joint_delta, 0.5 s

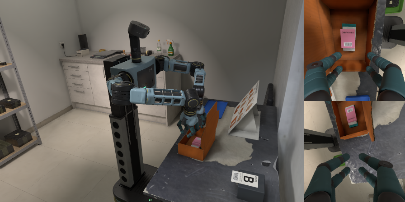R joints 108 49 -114 90 -61 81 -132, 483 -215 244, -18 22 -96, 95 -21 -22, 19, tips 18 -18 131, 19 18 131, -19 18 131, -19 -18 131. L joints 81 24 -94 97 -99 83 -107, 441 40 145, -1 -1 -100, -100 0 1, 56, tips 19 35 131, 19 -36 131, -19 -37 131, -19 36 131. Torso joints 723. Base. Camera 852 -1106 856, -49 77 -41, 86 51 -7

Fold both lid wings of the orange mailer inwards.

R444334535307523549384501t500500500i500500500m500500500r500499500 L550624604360705623228462t500480498i500525496m500525496r500475496 B500500500
